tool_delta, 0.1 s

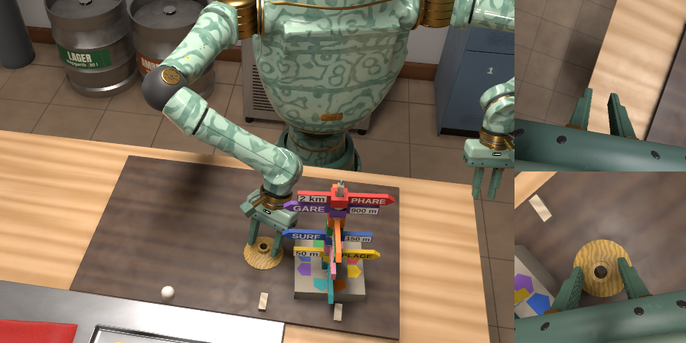R 9 1066 749, -19 94 -29, -84 0 55, 50. L 502 974 826, -2 94 -35, -100 0 6, 24. Base. Camera 1890, 0 74 68, 100 1 0

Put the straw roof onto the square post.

R499500500500500500471 L500500500 B500500500
